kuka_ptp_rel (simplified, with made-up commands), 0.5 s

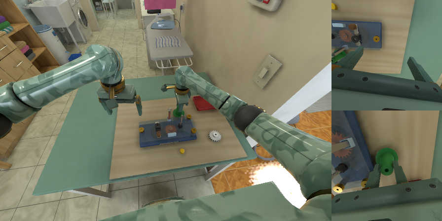R joints 57 18 -51 70 88 -119 -12, 552 -167 83, 1 0 -100, 100 -3 1, 31. L joints 81 26 -75 100 123 -125 -77, 456 91 220, -2 0 -100, 21 98 0, 110. Torso joints 369. Base. Head -10 51. Camera 130 -14 600, 62 -11 -78, -18 -98 0

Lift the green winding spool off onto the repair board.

R: PTP_REL {A1 -0.14, A2 0.10, A3 0.03, A4 0.05, A5 -0.04, A6 0.10, A7 -0.09}
R: GRIP(46.4)
L: PTP_REL {A1 0.10, A2 0.04, A3 -0.03, A4 0.08, A5 0.15, A6 -0.03, A7 0.09}
L: GRIP(70.0)
